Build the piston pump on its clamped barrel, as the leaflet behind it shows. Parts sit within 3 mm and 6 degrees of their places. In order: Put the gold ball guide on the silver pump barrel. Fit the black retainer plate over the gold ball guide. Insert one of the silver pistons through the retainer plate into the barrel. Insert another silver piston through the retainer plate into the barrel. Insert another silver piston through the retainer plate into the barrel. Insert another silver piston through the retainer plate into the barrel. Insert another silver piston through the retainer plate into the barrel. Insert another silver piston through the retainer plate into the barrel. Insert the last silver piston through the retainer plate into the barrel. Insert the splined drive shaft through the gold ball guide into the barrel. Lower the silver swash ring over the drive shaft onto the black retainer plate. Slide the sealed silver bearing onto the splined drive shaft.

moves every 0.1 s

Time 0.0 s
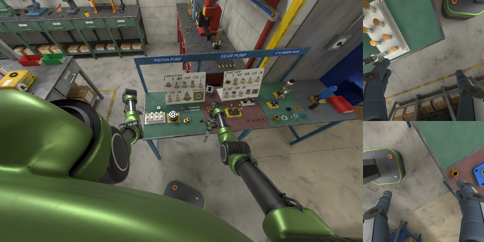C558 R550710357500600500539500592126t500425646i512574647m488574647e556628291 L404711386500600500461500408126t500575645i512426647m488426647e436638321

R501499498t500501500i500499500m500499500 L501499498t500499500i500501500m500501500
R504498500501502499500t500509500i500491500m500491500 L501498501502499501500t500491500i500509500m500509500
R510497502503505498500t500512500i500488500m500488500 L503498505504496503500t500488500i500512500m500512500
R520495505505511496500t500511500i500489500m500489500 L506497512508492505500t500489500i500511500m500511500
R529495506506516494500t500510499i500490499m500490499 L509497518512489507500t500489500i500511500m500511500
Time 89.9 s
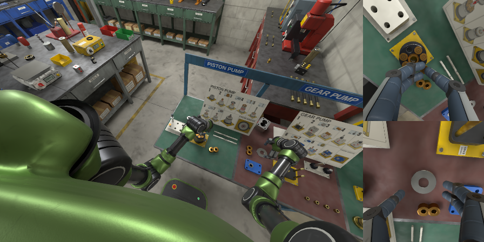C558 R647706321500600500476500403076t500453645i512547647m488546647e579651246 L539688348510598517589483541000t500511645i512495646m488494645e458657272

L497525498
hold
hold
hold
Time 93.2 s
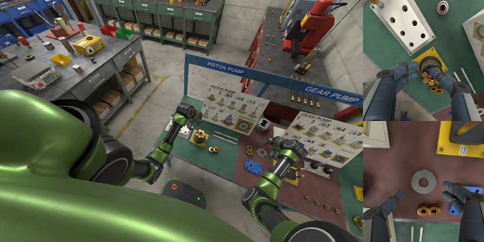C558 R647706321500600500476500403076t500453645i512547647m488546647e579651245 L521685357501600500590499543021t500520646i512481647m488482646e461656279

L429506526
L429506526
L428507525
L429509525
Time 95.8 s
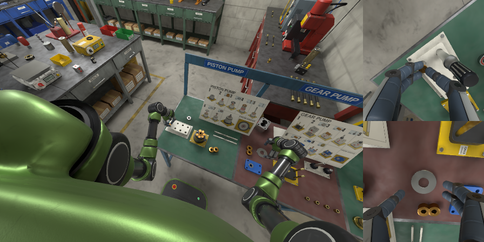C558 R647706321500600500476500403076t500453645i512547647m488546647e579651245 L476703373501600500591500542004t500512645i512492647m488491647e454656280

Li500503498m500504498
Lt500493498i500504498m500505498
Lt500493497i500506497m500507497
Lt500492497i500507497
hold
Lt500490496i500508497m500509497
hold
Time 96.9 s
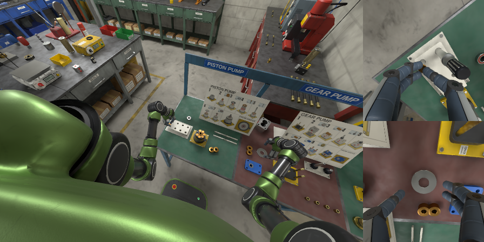C558 R647706321500600500476500403076t500453645i512547647m488546647e579651245 L477700373501600500591500542000t500507645i512490647m488490647e454656280

L524457490t500486493i500512494m500513494
L542460483
L557468476
L566475473
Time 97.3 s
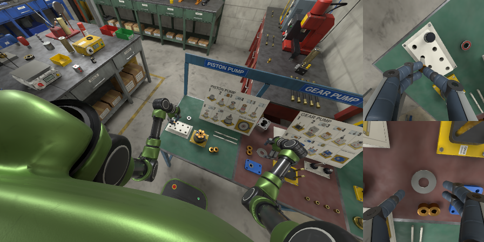C558 R647706321500600500476500403076t500453645i512547647m488546647e579651245 L489688369500600500591500542000t500507645i512490647m488490647e456656280

L570478471500500500500
L571480471
L571481470
L570483471
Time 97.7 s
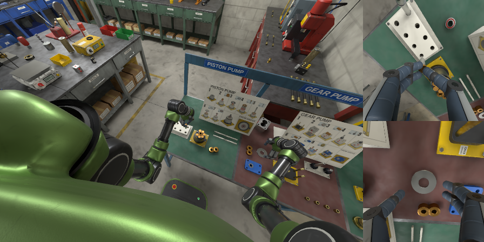C558 R647706321500600500476500403076t500453645i512547647m488546647e579651245 L511682360500600500591500542000t500507645i512490647m488490647e459656280

L564487473
L553493478
L537499484
L521500490
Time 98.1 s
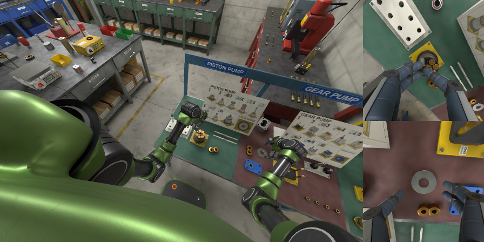C558 R647706321500600500476500403076t500453645i512547647m488546647e578651245 L527680354500600500591500542000t500507645i512490647m488490647e463656281

hold
L502500498
hold
hold
hold
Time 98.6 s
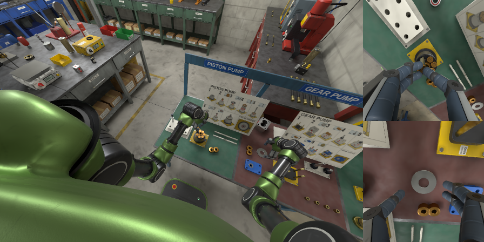C558 R647706321500600500476500403076t500453645i512547647m488546647e579651245 L529680353500600500591500542000t500507645i512490647m488490647e464655281

L499504500499500498500
L499508501497500496500
L499511501
L499511501498500497500
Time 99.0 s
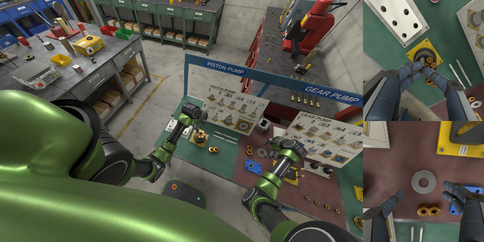C558 R647706321500600500476500403076t500453645i512547647m488546647e578651245 L529683353503600498591498542000t500507645i512490647m488490647e463656281

L498512499
L497515498
L497518498
L496526498
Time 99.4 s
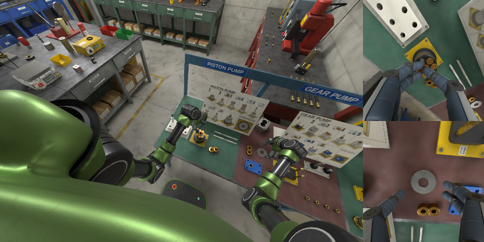C558 R647706321500600501476501403076t500453645i512547647m488546647e579651246 L529686354505600498591497542000t500508645i512490646m488490647e462656281

L497531498
L497532499
L497527498
hold
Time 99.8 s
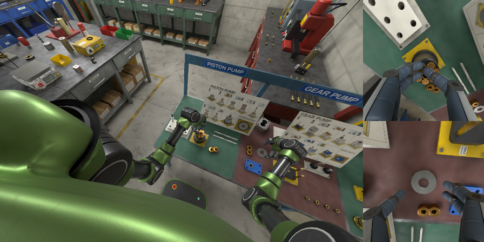C558 R647706321500600500476500403076t500453645i512547647m488546647e579651246 L529692354505600498591497542000t500508645i512490646m488490647e461656279

hold
hold
hold
hold
L497500498i500512495
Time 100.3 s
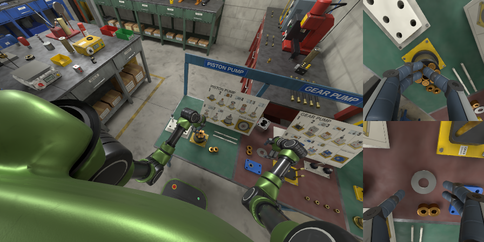C558 R647706321500600500476500403076t500453645i512547647m488546647e579651246 L529693354505600498591496542000t500508645i512490646m488490647e461656279

L497494498t500491495i500507497m500507496
L492492496t500503499i500498499m500498499
L487492494t500511501i500492500m500492500
L485494493t500512501i500490501m500490501
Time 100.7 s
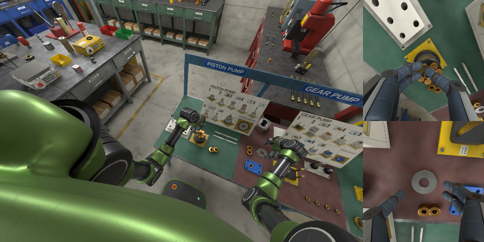C558 R647706321500600500476500403076t500453645i512547647m488546647e578651245 L527692352504600497591497542004t500510644i512489645m488489646e460656277

L487500493i500492501m500492501
L491510495
L495518498t500501500
L498523499
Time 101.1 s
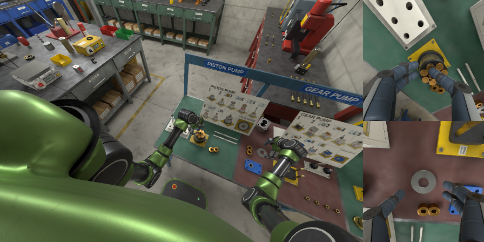C558 R647706321500600500476500403076t500453645i512547647m488546647e579651246 L525693352505600498591496542020t500519645i512482646m488482647e459657276

L498525498
L497523498
L497518498
Lt500503502
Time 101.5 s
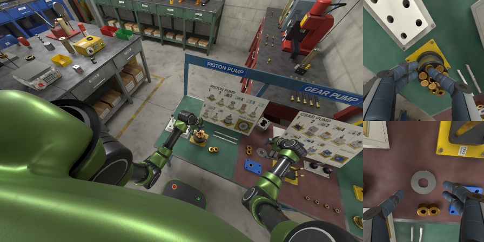C557 R647706322500600501476501403076t500453645i512547647m488546647e579651246 L525696353506600499591495541019t500517643i512482646m488482647e458657276

Lt500504503
hold
Lt500505504
L495512497t500509504i500496500m500496500
L494503498t500511504
L492493500t500512504i500497500m500497500
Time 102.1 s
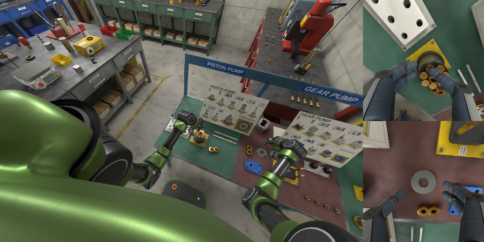C557 R647706322500600501476501403076t500453645i512547647m488546647e579651247 L525695352506600499591495541025t500520645i512479646m488479647e458657276

L481485511497496504500t500511504
L469480524498492505500t500509503
L457477534498489506500t500501500
L450478539498487506500t500495498
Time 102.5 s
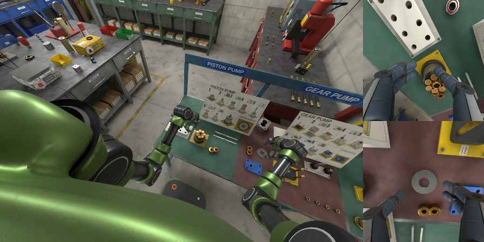C558 R647706321500600500476500403076t500453645i512547647m488546647e578651245 L515690358501600496588501548034t500529648i512478646m488478647e459656277

L446480541498487506500
L445481542497486506500
L445482543498487506500t500498499
L446483544498488506500
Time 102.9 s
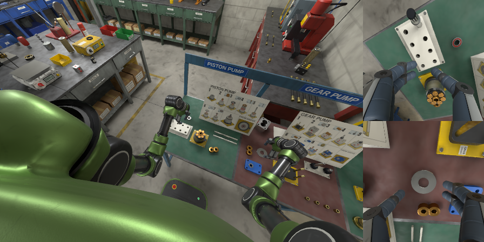C558 R647706321500600500476500403076t500453645i512547647m488546647e579651245 L499685372496600493580507560029t500524646i512478646m488478647e460655286

L447485543498489506500
L449488540498488506500
L459494531498488505500
L471499521499489505500
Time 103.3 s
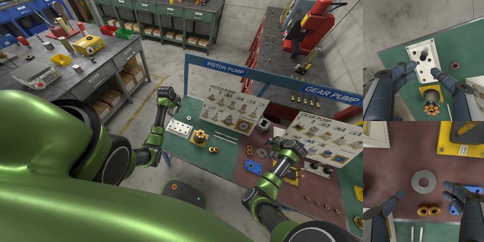C558 R647706321500600500476500403076t500453645i512547647m488546647e579651245 L486681382492599490572512568028t500523646i512478646m488478647e459652296

hold
L493501504500496502500
hold
hold
hold
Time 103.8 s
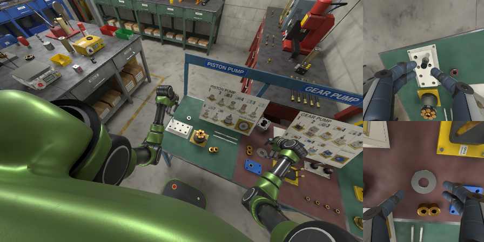C558 R647706321500600500476500403076t500453645i512547647m488546647e579651245 L482682385490599489567515573028t500523646i512478646m488478647e459652298

L500509500
L500519500
L500529500
L499532499
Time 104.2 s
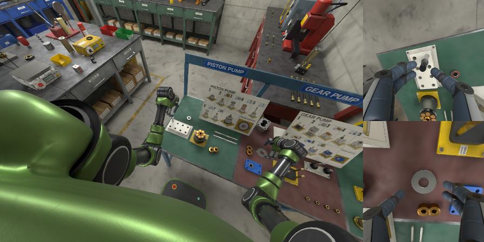C558 R647706321500600500476500403076t500453645i512547647m488546647e579651245 L482686385490599489567515573028t500523646i512478646m488478647e459652297

L499529499
L499523498
L499514499
hold
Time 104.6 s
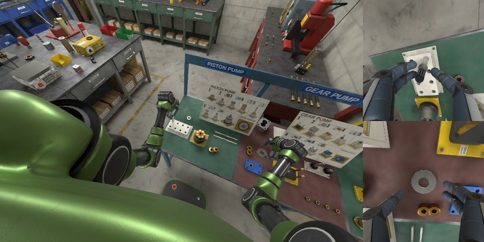C558 R647706321500600500476500403076t500453645i512547647m488546647e579651245 L482694385490599489567515573028t500523646i512478646m488478647e459653295

hold
L500501499
hold
hold
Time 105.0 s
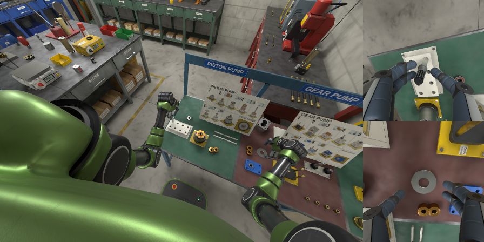C558 R647706321500600500476500403076t500453645i512547647m488546647e579651245 L482695385490599489567515573028t500523646i512478646m488478647e459653295

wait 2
Lt500495500i500505500m500505500
hold
Lt500495500m500505500
Lt500495500i500505500m500505500
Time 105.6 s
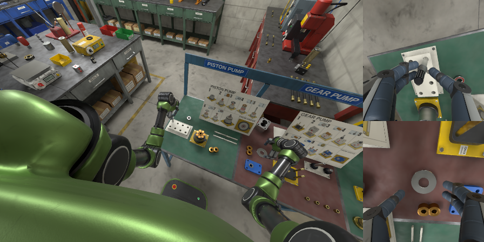C558 R647706321500600500476500403076t500453645i512547647m488546647e579651245 L482695385490599489567515573020t500519645i512482646m488482647e459653295

Lt500495500i500505500m500505500
Lt500495500m500505500
Lt500495500i500505500m500506500
Lt500499500i500505500m500503500
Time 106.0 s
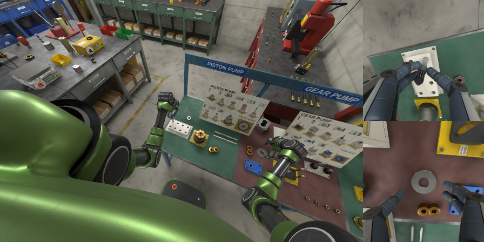C558 R647706321500600500476500403076t500453645i512547647m488546647e579651245 L482695385490599489567515573011t500514646i512486647m488487647e459653295

Lt500496498i500503499m500503498
Lt500491496i500506497m500507497
Lt500485493i500509495m500510495
Li500510495m500511495
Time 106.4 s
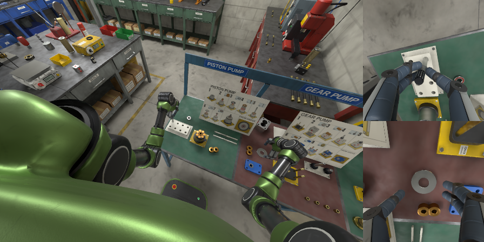C558 R647706321500600500476500403076t500453645i512547647m488546647e579651245 L482695385490599489567515573006t500512644i512489646m488488646e459653295

Lt500487494i500510496
Lm500512495
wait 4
L500498500
hold
hold
L500491499
L500481499
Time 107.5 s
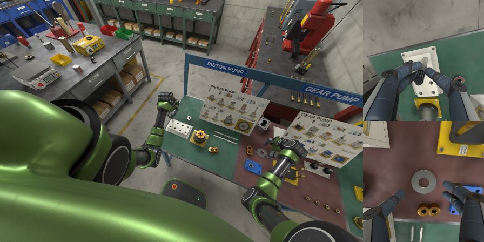C558 R647706321500600500476500403076t500453645i512547647m488546647e579651245 L482695385490599489567515573006t500512644i512489646m488488646e459653295

L502465498500502500500
L506453495500505500500
L521452484500508500500
L537458473500510500500
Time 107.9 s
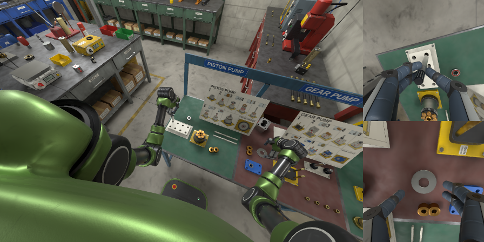C558 R647706321500600500476500403076t500453645i512547647m488546647e579651245 L484683384490599490570514570006t500511644i512489646m488488646e460652297

L551468463500510501500
L559475459500509501500
L562481456499509500500
L563483456499509500500
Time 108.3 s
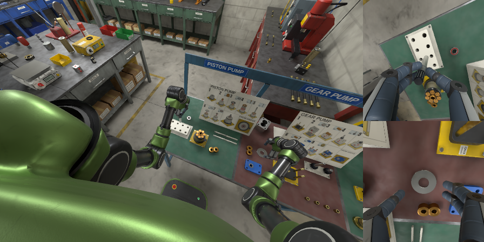C558 R647706321500600500476500403076t500453645i512547647m488546647e578651245 L501674373488599491576515563006t500511644i512489646m488488646e464652294

L562485456499509499500
L562485456500509500500
L562487457500509499500
L560489458500508500500
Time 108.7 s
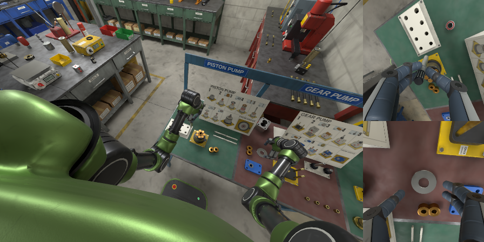C558 R647706321500600500476500403076t500453645i512547647m488546647e578651245 L520670360487599492582515555006t500511644i512489646m488488646e470652291

L550495464499509499500
L538500472499508500500
L523502482499507499500
hold
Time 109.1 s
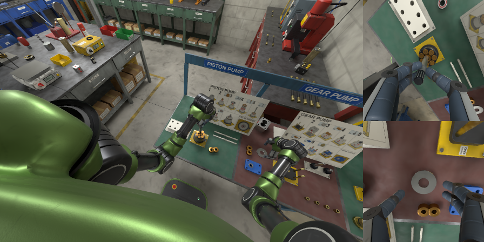C558 R647706321500600500476500403076t500453645i512547647m488546647e578651245 L534670351486599493587516547006t500511644i512489646m488488646e474652290

L503500496500502499500
hold
hold
Lt500488496i500511496
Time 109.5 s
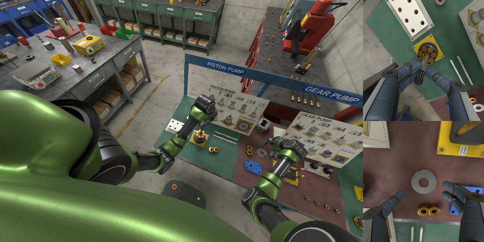C558 R647706321500600500476500403076t500453645i512547647m488546647e578651245 L535670350487599493588515546006t500511644i512489646m488488646e474652289

hold
hold
hold
L498499500
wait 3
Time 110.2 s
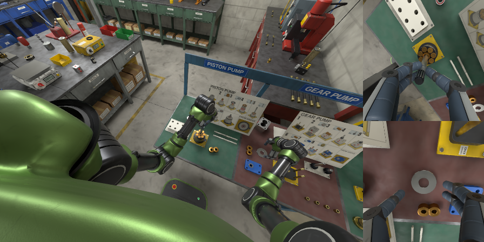C558 R647706321500600500476500403076t500453645i512547647m488546647e578651245 L535670350487599493588515546006t500512645i512489646m488488646e474652290

L498503499500500499500
L498507500
L498510500
L498512500500500499500
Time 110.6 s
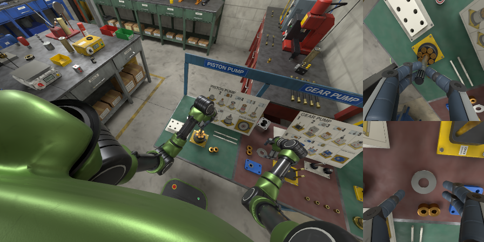C558 R647706321500600500476500403076t500453645i512547647m488546647e578651245 L535672350487599493588514546006t500512645i512489646m488488646e473652289

L498516499
L498522499
L499531499
L499538499
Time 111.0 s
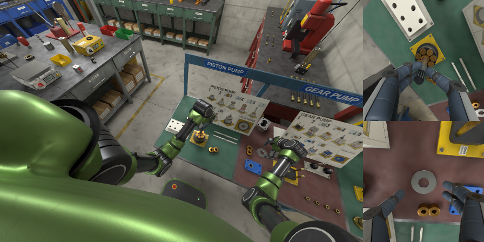C558 R647706321500600500476500403076t500453645i512547647m488546647e578651245 L534678350488599493588514546006t500512645i512489646m488488646e471653287

L499539499
L499536499
L499528499
L499522499
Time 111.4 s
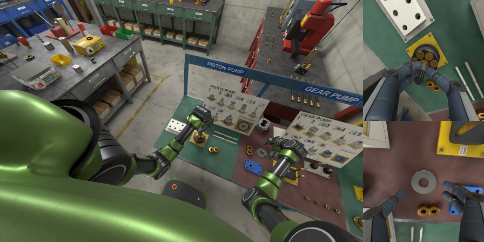C558 R647706321500600500476500403076t500453645i512547647m488546647e578651245 L534691350488599493588514546006t500511645i512489646m488488647e469654285

hold
L499507500
hold
hold
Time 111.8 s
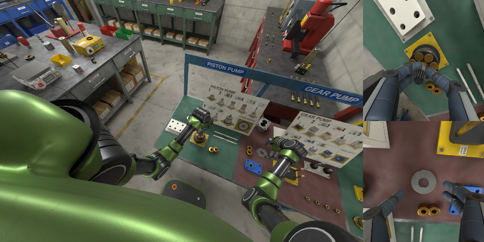C558 R647706321500600500476500403076t500453645i512547647m488546647e579651245 L535693350488599493588514546006t500511645i512489646m488488647e468654284

L499500500
hold
R499501500 Lt500492496i500508496m500510496
R499508499 L499499500t500497499i500503499m500503499
R498516499 L499497500t500501500i500499500m500499500
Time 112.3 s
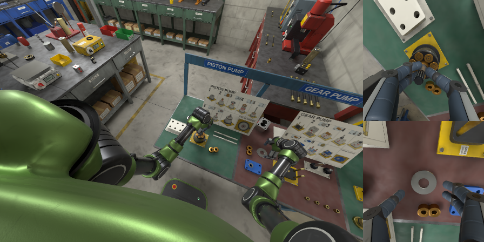C558 R647707321500600500476500403076t500453645i512547647m488546647e579651246 L535693350488599493588514546007t500512645i512488646m488488647e469654284

R498522499 L499494500t500502500i500498500m500498500
R498525499 L499489500t500503500i500497500m500497500
R498522499 L499479500t500504500i500496500m500496500
R499518499 L498470501t500512500i500487500m500488499
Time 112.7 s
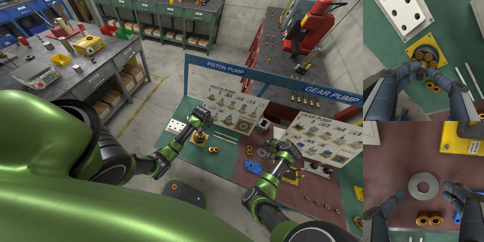C558 R647713321500600500476500403076t500453645i512547647m488546647e578651245 L535690350488599493588514546013t500515645i512485647m488484647e469654284

R499511499 L493471511501498499500t500515500i500485500m500485499
L487478524502496497500i500488500m500489500
L481494540502495496500
L476508552502496496500
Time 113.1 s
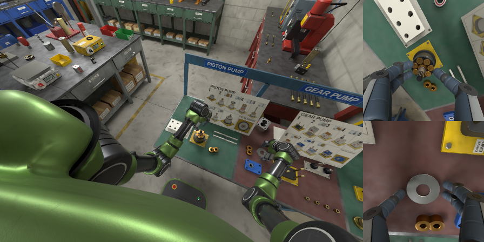C558 R647716321500600500476500403076t500453645i512547647m488546647e578651246 L532683356490599494587511549040t500529645i512472647m488471647e470653287

L473519559502496497500
L471525562503496497500
L471527563503496497500
L471529562503496497500
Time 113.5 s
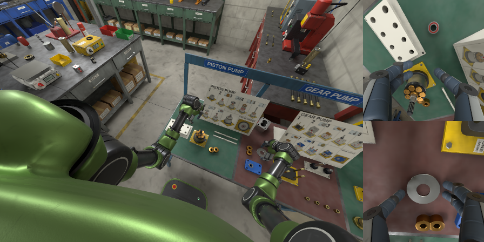C558 R647716321500600500476500403076t500453645i512547647m488546647e579651245 L523691377494600496585507553042t500530645i512471647m488471647e469651295

L472531559503496497500
L474533555503496496500
L479534542503496496500
L485531529503496496500
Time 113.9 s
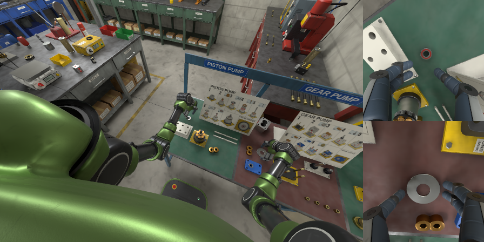C558 R647716320500600500476500403076t500453645i512547647m488546647e579651245 L516701393498600498582503556042t500530645i512471647m488471647e469648304

L491521516
L496512507502498499500
L498504502
hold
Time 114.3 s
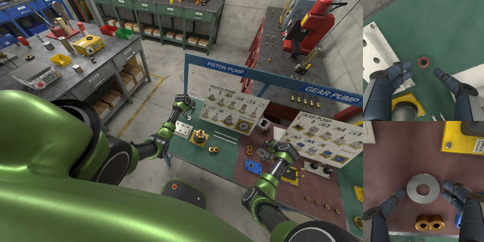C558 R647716320500600500476500403076t500453645i512547647m488546647e579651245 L515706396500600500581500558042t500530645i512471647m488471647e468647306

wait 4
R499499500 L500499499
hold
hold
Rt500505500i500495500m500495500
hold
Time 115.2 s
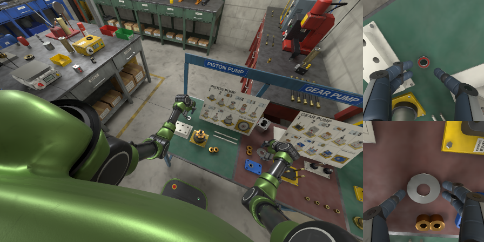C558 R647716321500600500476500403072t500455645i512545647m488544647e579651245 L515706396500600500581500558042t500530645i512471647m488471647e468648305

Rt500505500i500495500
Rt500505500i500495500m500495500
Rt500505500i500495500m500495500
Rt500505500i500495500m500495500
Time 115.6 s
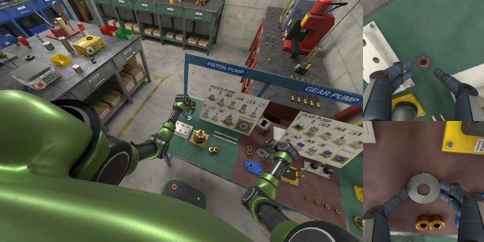C558 R647716321500600500476500403061t500461645i512539647m488539647e579651245 L515706396500600500581500558042t500530645i512471647m488471647e468647305

Rt500500501i500495500m500495500
Rt500499500i500499500m500500499
Rt500506499i500496499m500496499
Ri500497500
Rt500507499i500496500m500496500
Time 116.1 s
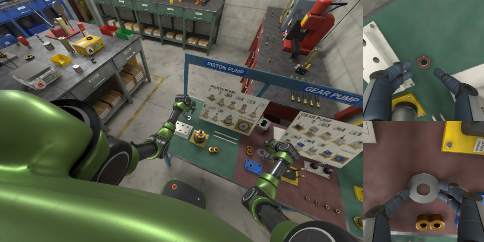C558 R647716321500600500476501403054t500465645i512536646m488536646e579651245 L515706396500600500581500558042t500530645i512471647m488471647e468648305

Rt500505500i500496500m500496500
Rt500506500i500494500m500494500
Rt500506500i500493500m500494500
Rt500507499i500493499m500494499
Ri500493499m500493499
Rt500508498
R499497499500499500500t500509498i500492499m500492499
R499489499t500510498i500491499m500491499
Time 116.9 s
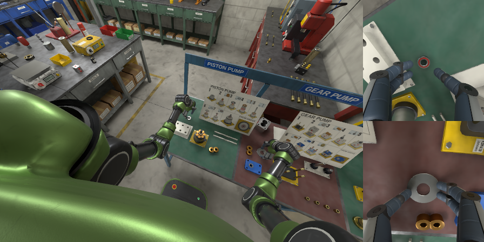C558 R647716321500600500476500403050t500467645i512534647m488534646e579651245 L515706396500600500581500558042t500530645i512471647m488471647e469647306

R499475499500498500500t500511497
R500457499500495500500t500512497i500490498m500490498
R493445501500492500500
R480439504500488500500t500514497i500488498m500488498
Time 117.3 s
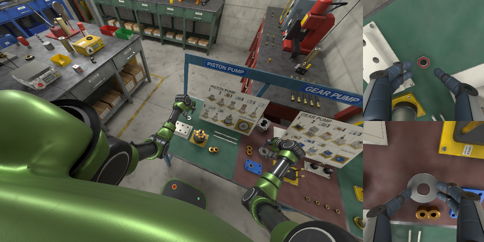C558 R646706321500600500480500402050t500467645i512534647m488534647e578651245 L515706396500600500581500558042t500530645i512471647m488471647e468647305

R463444509500487500500 L499499499
R447454513500487500500t500515496i500487497m500487497
R436466516500488500500
R429475517500489500500
